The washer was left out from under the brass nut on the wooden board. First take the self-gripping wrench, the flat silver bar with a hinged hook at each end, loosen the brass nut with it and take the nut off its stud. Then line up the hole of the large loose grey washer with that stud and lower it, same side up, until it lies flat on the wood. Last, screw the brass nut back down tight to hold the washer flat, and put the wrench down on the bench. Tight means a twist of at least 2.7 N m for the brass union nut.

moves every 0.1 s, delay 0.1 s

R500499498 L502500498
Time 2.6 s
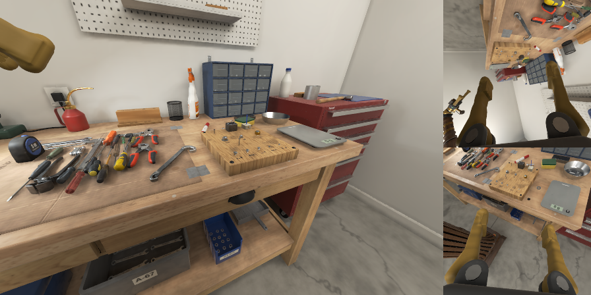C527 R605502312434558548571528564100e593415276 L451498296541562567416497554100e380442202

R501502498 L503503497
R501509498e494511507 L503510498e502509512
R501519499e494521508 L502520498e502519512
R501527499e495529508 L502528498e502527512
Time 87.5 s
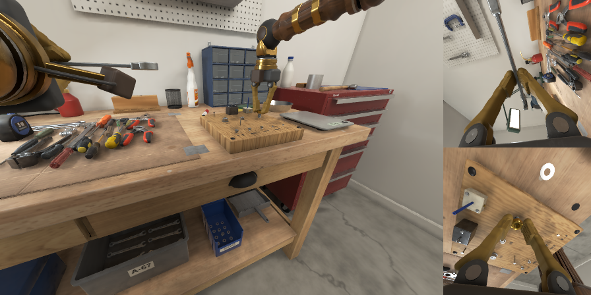C527 R536530381501600500575499433018e576462312 L442497313457500590500600500004e448425250

R502497494500430501500
R502498494500429500500
R502498494500429500500
R503498494500429500500
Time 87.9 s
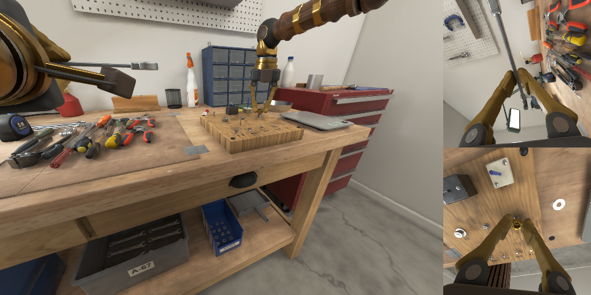C527 R536530381500600500600500496018e577462312 L442497313457500590500600500004e448425250

R503498494499430500500
R502498496500430500500
R502499497500430500500
R501498497500433500500
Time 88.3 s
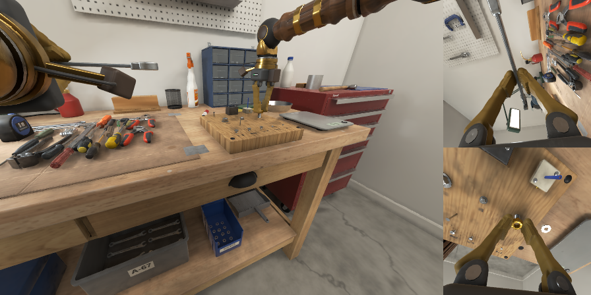C527 R536530381500600500567500574018e577464313 L442497313457500590500600500004e448425250

R502497496500451500500
R501496496500472500500
R502496496
hold
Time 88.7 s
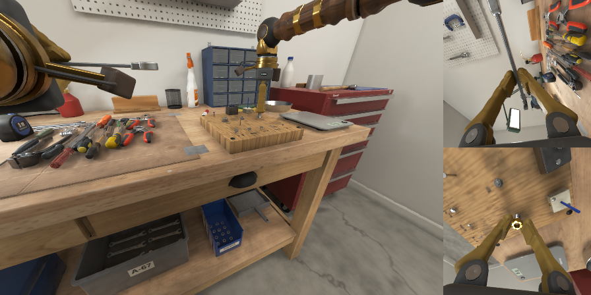C527 R536529381500600499530501595018e577464313 L442497313457500590500600500004e448425250

hold
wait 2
R501495496
R501492496500504500500
R501492496500521500500
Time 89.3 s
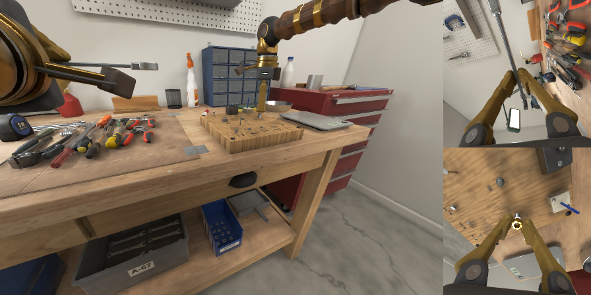C527 R537528381500600499529501596018e577464313 L442497313457500590500600500004e448425250

R501494496501540500500
R502497496501555499500
R502498496500562499500
R501498496500565500500
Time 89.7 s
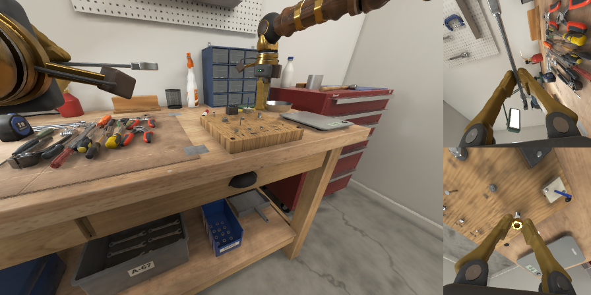C527 R537527381500600500560500580018e577463312 L442497313457500590500600500004e448425250

R502499495500563500500
R506500484501546500500
R510503473
R512509467500511500500
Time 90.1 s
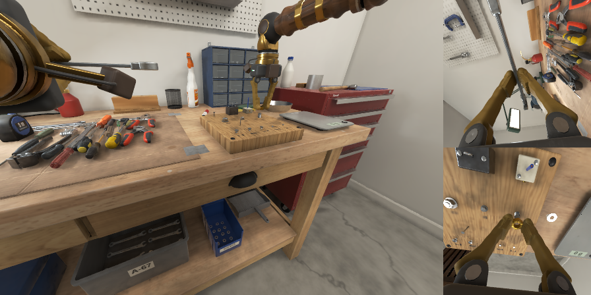C527 R537527379500600500597500526018e578462312 L442497313457500590500600500004e448425250

R511515468
R508518477
R505517485
R503511492
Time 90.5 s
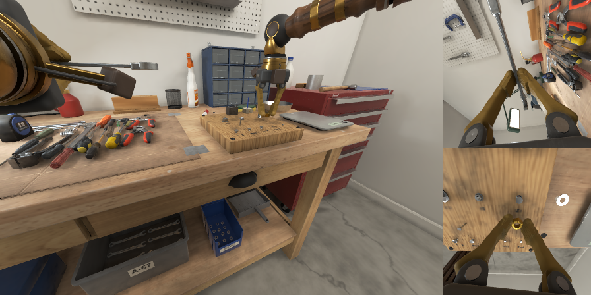C527 R540532370500600500599500516018e589461309 L442497313457500590500600500004e448425250

R502506495500500500516
hold
hold
hold
